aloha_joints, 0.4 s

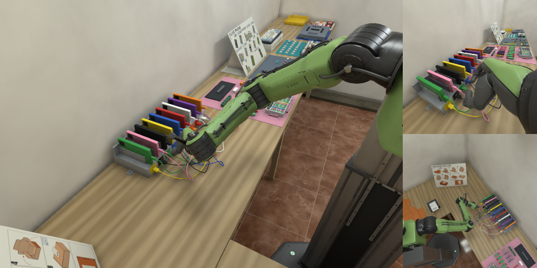R joints -13 51 102 -111 163, 300 -588 171, 27 -58 -77, -85 -52 9, 12, tips 17 28 107, 17 66 108, 7 44 74, -10 40 66. Torso joints 822. Base. Camera 692 -6 789, -52 -58 -63, -73 68 -2
[-0.231, 0.895, 1.774, -1.937, 2.840, 0.12, 0.017, 0.028, 0.107, 0.017, 0.066, 0.108, 0.007, 0.044, 0.074, -0.010, 0.040, 0.066, 0.822, 0.000, 0.000, 0.000]

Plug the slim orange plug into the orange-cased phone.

[-0.218, 0.922, 1.646, -1.946, 2.902, 0.13, 0.017, 0.028, 0.107, 0.017, 0.066, 0.107, 0.007, 0.044, 0.074, -0.010, 0.040, 0.066, 0.822, 0.000, 0.000, 0.000]
